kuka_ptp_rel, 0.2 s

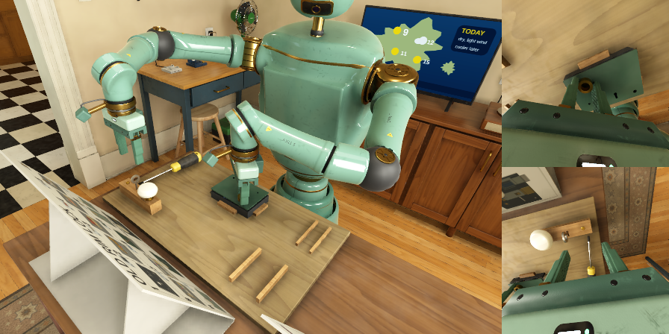R joints 113 32 -101 72 -114 106 5, 598 -225 128, 0 -1 -100, 0 -100 1, 60. L joints 85 19 -75 99 121 -127 -98, 469 50 58, -1 0 -100, -62 -78 1, 25. Torso joints 233. Base. Camera 938 426 551, -66 -50 -56, -62 78 4

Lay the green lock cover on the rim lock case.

L: PTP_REL {A1 -0.32, A2 -0.05, A3 -0.20, A4 -0.03, A5 -0.66, A6 0.21, A7 0.32}
L: GRIP(0.1)
